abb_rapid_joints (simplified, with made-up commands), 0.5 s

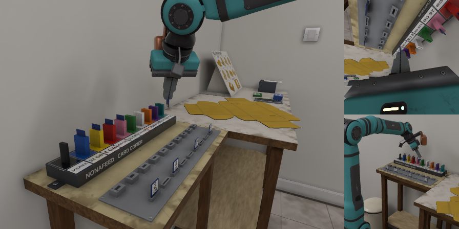R joints -5 -5 109 -27 60 64, 672 -34 143, 33 -37 -87, 74 67 0, 1. Camera 415 482 258, 41 -87 -29, -90 -44 4
MoveAbsJ [-5.1,-4.7,109.5,-27.2,59.5,63.8], v10, fine, tool0;
g_MoveTo 0.8;

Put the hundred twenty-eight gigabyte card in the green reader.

MoveAbsJ [-3.1,-0.6,105.7,-16.2,48.6,33.8], v150, fine, tool0;
g_MoveTo 0.0;
